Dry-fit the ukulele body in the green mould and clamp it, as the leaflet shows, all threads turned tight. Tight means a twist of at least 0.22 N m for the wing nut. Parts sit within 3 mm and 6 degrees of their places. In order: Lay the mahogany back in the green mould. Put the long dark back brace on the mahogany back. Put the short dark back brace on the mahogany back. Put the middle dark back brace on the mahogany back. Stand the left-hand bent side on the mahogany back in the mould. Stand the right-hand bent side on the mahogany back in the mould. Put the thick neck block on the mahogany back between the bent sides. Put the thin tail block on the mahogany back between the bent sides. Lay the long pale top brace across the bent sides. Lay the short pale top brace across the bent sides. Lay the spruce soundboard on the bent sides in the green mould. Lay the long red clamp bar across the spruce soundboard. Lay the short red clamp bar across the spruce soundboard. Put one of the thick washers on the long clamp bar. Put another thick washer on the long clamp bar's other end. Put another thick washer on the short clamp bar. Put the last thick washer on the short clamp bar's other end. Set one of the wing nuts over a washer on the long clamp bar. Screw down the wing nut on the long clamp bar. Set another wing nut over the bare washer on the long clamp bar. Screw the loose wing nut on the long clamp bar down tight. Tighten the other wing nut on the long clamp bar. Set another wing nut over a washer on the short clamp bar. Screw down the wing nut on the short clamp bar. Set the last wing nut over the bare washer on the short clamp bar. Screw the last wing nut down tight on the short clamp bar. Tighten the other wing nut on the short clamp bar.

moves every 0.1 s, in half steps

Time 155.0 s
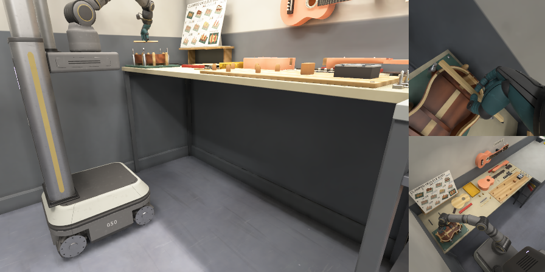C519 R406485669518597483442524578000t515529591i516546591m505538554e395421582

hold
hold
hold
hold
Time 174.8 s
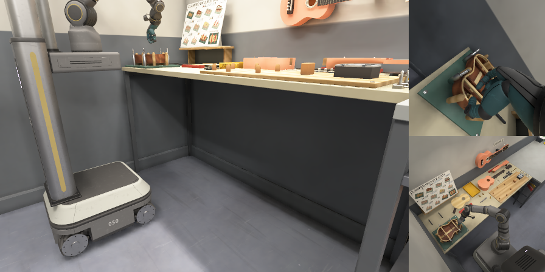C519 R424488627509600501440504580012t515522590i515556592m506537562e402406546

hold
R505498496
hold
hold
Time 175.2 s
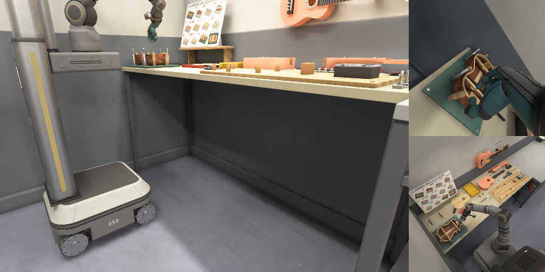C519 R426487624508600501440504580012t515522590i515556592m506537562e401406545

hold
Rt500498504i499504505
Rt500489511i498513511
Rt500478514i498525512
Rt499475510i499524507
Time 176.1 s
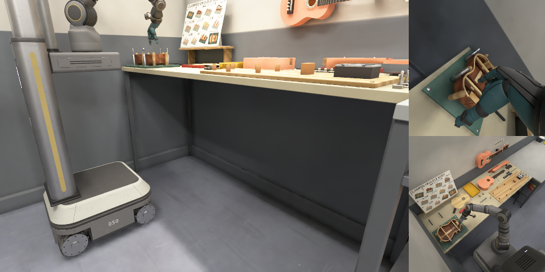C519 R426487624509600501440504580058t513491603i512586605m506537562e401406545

hold
Rt500499500
R516500508499500502500t500510501i500495501
R545502523498498503500
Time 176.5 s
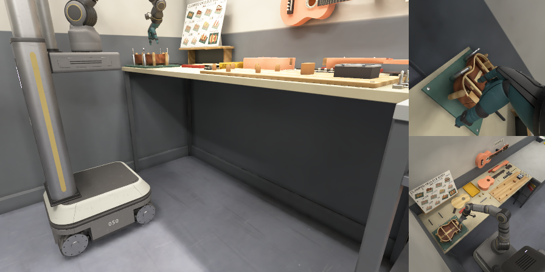C519 R426487624508600501440504580057t513492604i513586605m506537562e402406545

R579504539495496504500i500495500
R607508555493496507500t500504500i500499499
R612510558491496506500i500501498
R602512551492498505500i500503498
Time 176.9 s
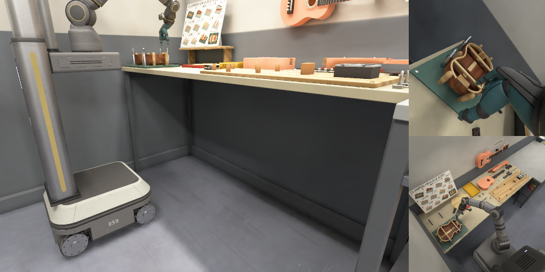C519 R443488633504600498438504578044t513501604i513578606m506537562e413417554

R574508536
R542504519497500501500t500501501i500502500
Rt499500500i500498500
R506500501
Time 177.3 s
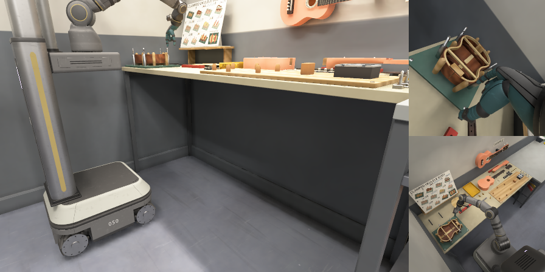C519 R450489636503600496438505578044t513501605i513579606m506537562e418426561

hold
hold
hold
B503495500
B509486500
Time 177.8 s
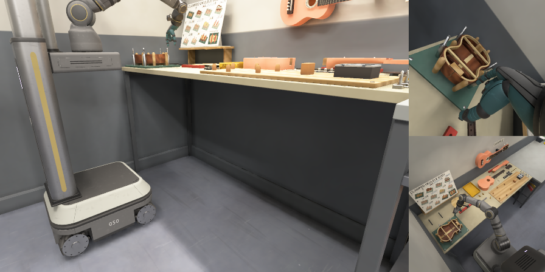C519 R451488636504600496438506578044t512501604i513578605m506537562e418426561

B517476500
B523468500
B528460500
B532454500
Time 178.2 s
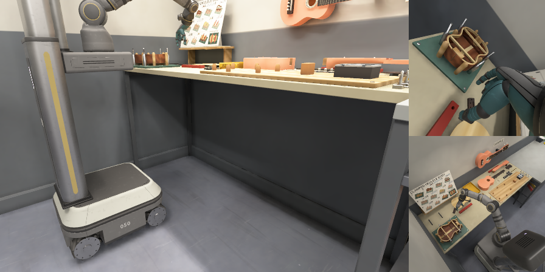C519 R469488631504600496438506578044t512501604i513578605m506537562e433426556

B536449500
B538447501
B539446501
B538447500
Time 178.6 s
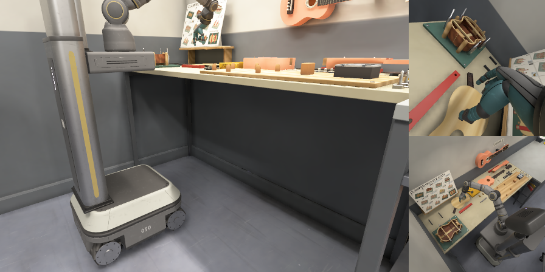C519 R496489623503600496438506578044t512501604i513578605m506537562e460426549

B535449500
B532454500
B528460500
B523468500
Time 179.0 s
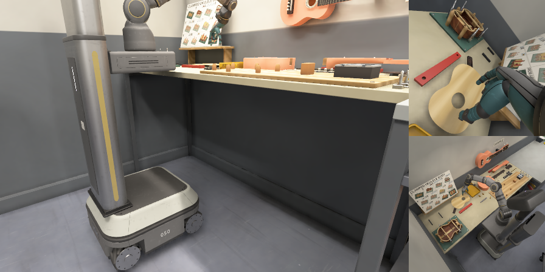C519 R518489617503600496438505578044t512501604i513578605m506537562e483426542

B517476500
B510486500
hold
hold
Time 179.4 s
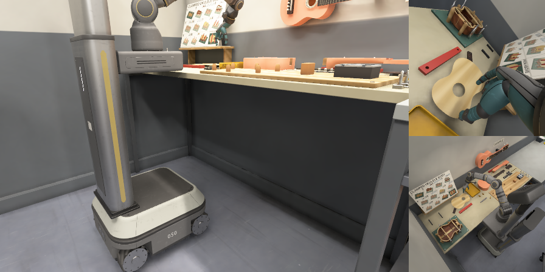C519 R525489615503600496438505578044t512501604i513578605m506537562e492426540

hold
hold
hold
hold
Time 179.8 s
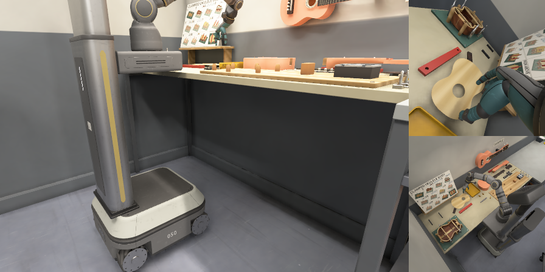C519 R524489615503600496438505578044t512501604i513578605m506537562e491426540

R500528500
R501560498
R501596498
R503612499
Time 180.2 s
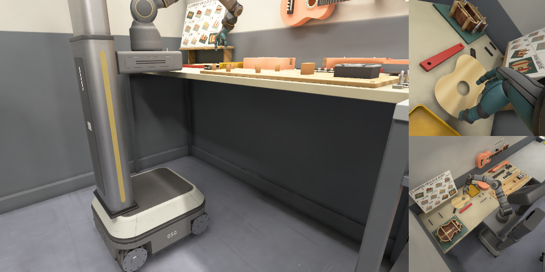C519 R524499615503600496438506578044t512501604i513578605m506537562e493429540

R500614500
R500602500
R501580498
R501556498
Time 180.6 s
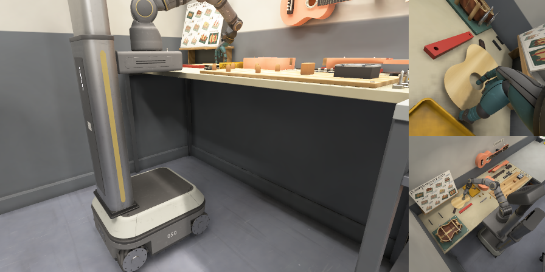C519 R524515615503600496438505578044t512501604i513578605m506537562e496436541

hold
R500514500
hold
hold
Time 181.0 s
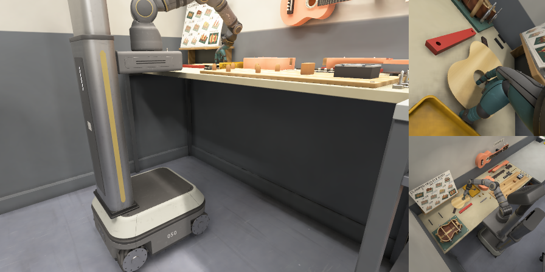C519 R524517615503600496438505578044t512501604i513578605m506537562e497438542

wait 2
Rt500505500i499495500
hold
R498498499t501505500i500495500
Rt500504500i500495500
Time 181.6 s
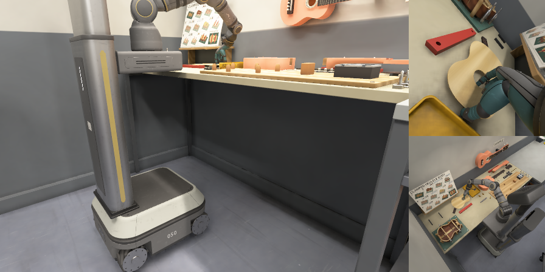C519 R524517615503600496438506578037t512505604i512573605m506537562e497438542

Rt500504500i500495500
R500500500t500504500i500495500
Rt500502500i500497500
Rt501504500i501495500m500500498
Rt501505500i501494500m500500497
hold
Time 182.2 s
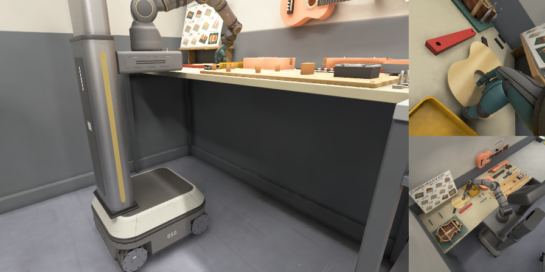C519 R524518615503600496438506578034t513507604i513570605m506537560e497438542

Rt500506500m500500497
hold
hold
hold
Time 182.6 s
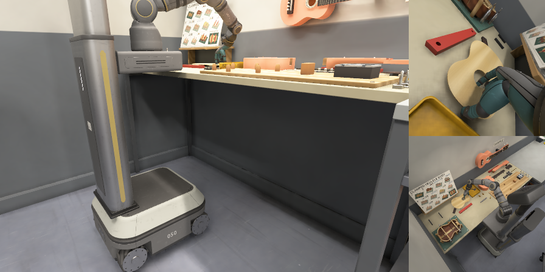C519 R524518615503600496438506578033t513507604i513570605m506537557e497438542

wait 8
R500494500
R500484500
R500470500
R501458498
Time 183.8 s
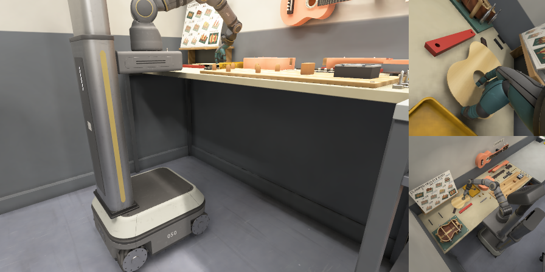C519 R524516615503600496438506578033t513507604i513570605m506537557e496437542

R501460498
R501472498
hold
R500494500
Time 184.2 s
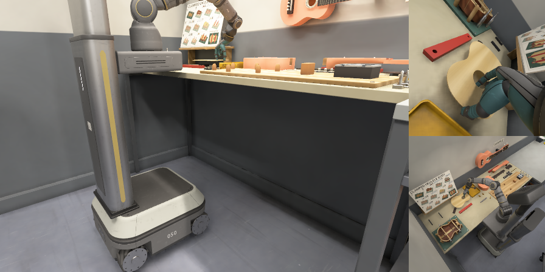C519 R524511615503600496438506578033t513507604i513570605m506537557e496435541

hold
hold
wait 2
R475488503503500502500
R446474507505500503500
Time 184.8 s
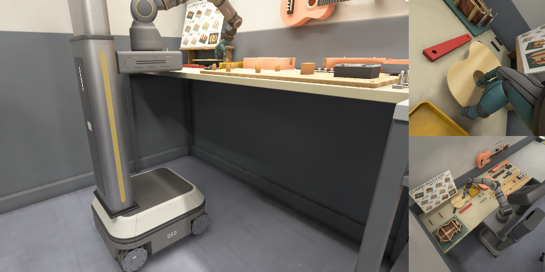C519 R524510615503600496438506578033t513507604i513570605m506537557e495434541

R421462510506498506500
R407456513507498507500
R400456513507498507500
R397456514507498507500
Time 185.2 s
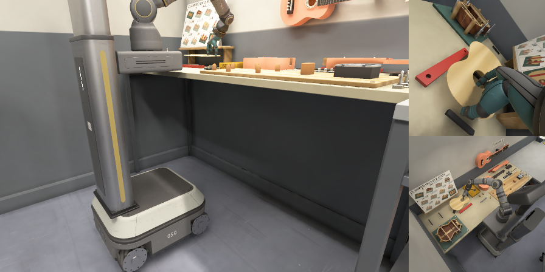C519 R509504618500600500437500578033t513507604i513570605m506537557e492426537

R397456514507498507500
R397456514507498507500
R397458514506498506500
R395460515506498506500
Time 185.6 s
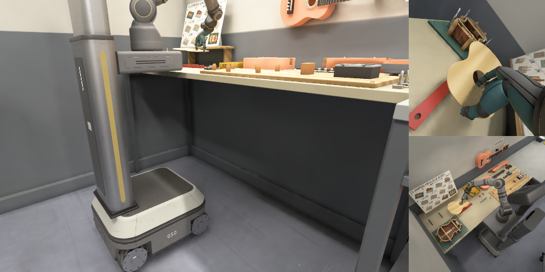C519 R495498620498600503437496577033t513507604i513570605m506537557e487418535

R393464516505498503500
R392468518
R392474518t501505500m500500499
R390478519500498500500
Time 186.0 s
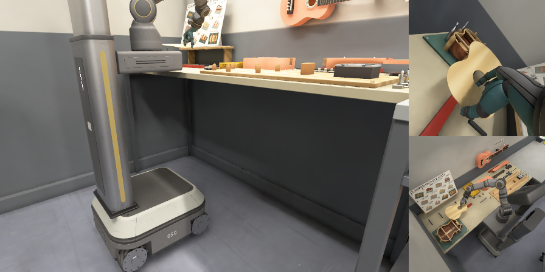C519 R475492624496600506436493577033t513507604i513570605m506537557e480412535

R391482520499498497500
R390486522
R389490523499498497500
R388492525498498496500
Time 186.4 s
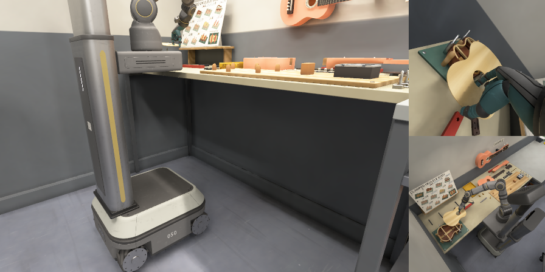C519 R459490627498600505435495576034t513507604i513570605m506537556e473407538

R390496530496500495500
R392504534493500496500
R398514543493502496500
R406522550491504495500
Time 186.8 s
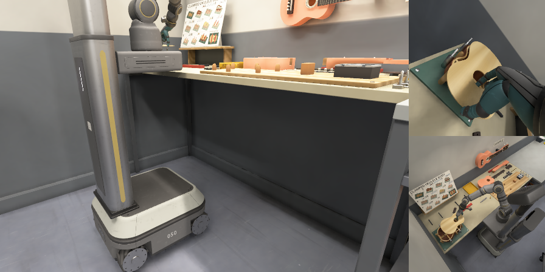C519 R440490633501600502435499576034t513507604i513570605m506537556e466406545

R421528552491506495500
R437528548492506497500
R460518534
R481510519498502499500
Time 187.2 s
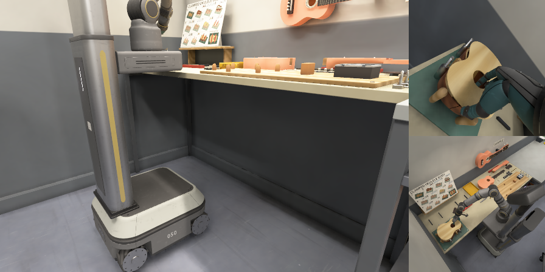C519 R428494641502600497437504578034t513507604i513570605m506537556e459410556

hold
hold
hold
hold
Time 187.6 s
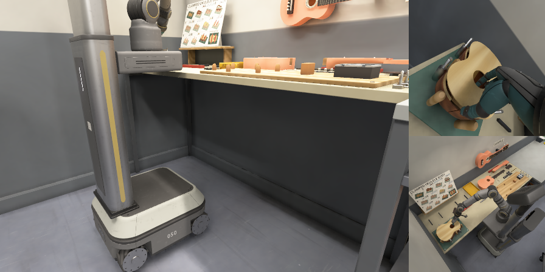C519 R427495642503600496438505578034t513507604i513570605m506537556e459410557

hold
R503504499
R503510502
R503516502
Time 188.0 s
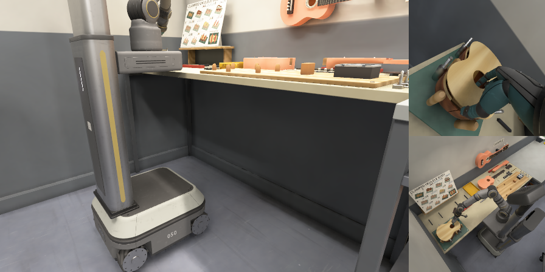C519 R427495642503600496438505578034t513507604i513570605m506537556e459410557

R502518501
R501518498
R501516498
R503516499
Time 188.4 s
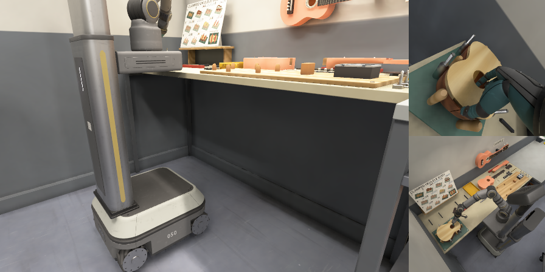C519 R427499642503600496438505578034t513507604i513570605m506537556e459412559

R503514499
R501510498
hold
hold
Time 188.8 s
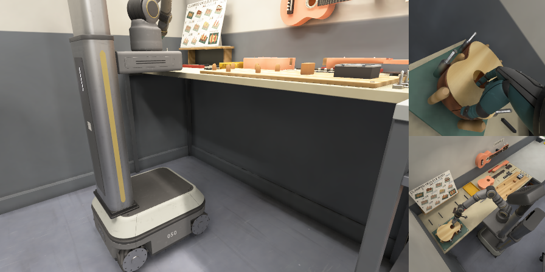C519 R428501642503600497438505578034t513507604i513570605m506537556e460413559

hold
hold
R503498499498500499500t500503500i500498500
Rt500499500i500500501
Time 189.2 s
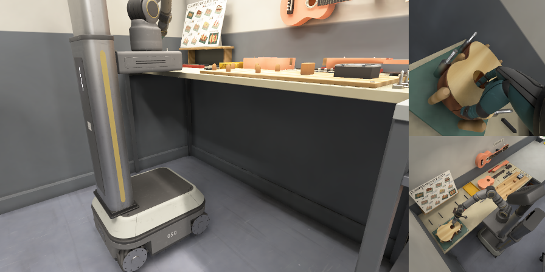C519 R427501642503600496438505578034t513507604i513570605m506537556e460413559

Ri500501500
Rt500498500i500501500
Rt500498500i500502499
Rt500497500i500503500
Rt500495500i500506500m500500502
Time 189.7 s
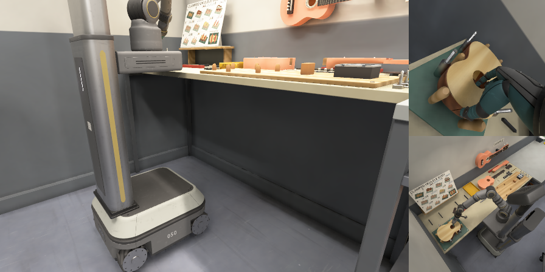C519 R428501642504600496438506578038t513505604i513573605m506537556e459413560

Rt500496500m500500504
Rm500500504
Rm500500504
R501492498
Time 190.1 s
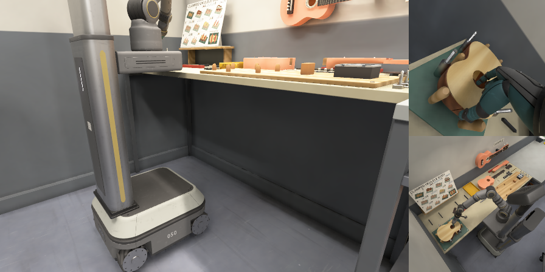C519 R428501642504600496438506578044t513501604i513577606m506537561e459413560

R501480498
R501460498
R501440498
R501432498
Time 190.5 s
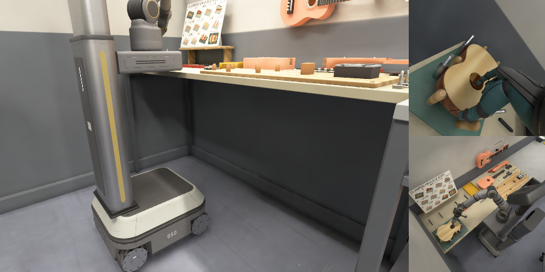C519 R428496642504600496438506578044t513501604i513577606m506537562e458411558

R503436499
R503452499
hold
R501486498
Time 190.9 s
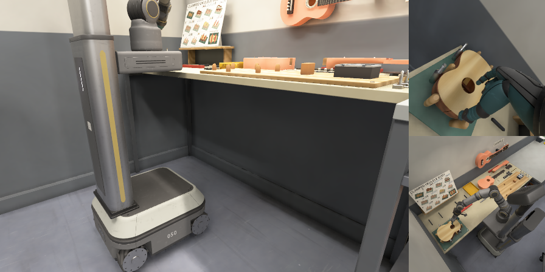C519 R428487642504600496438506578044t513501604i513578606m506537562e457408555

hold
hold
hold
R532502489502508501500t500503500i500498500
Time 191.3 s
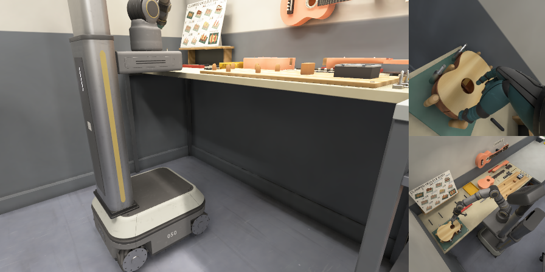C519 R428487642504600496438506578044t513501604i513577606m506537562e457408554

R566506477503518502500t500509500i500493500
R602508464503528502500t500512500i500489500
R624510455503534502500t500507500i500494500
R636512450503536502500t500506500i500494500m500500499
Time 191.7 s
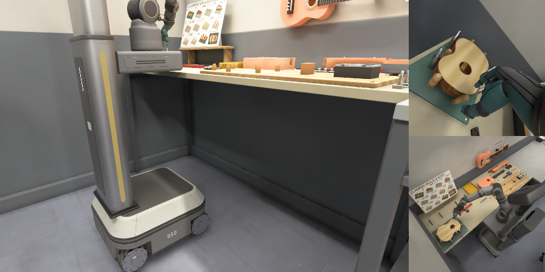C519 R443488637502600497450503587029t513511604i513568606m506537562e460405548

R642514449503538502500t500499500i500498500m499500500
R643514447503538502500t500503500i500497500
R643514447503538502500t501510499i501489498m500500499
R643512447503540502500t500501500i500498500m500500501
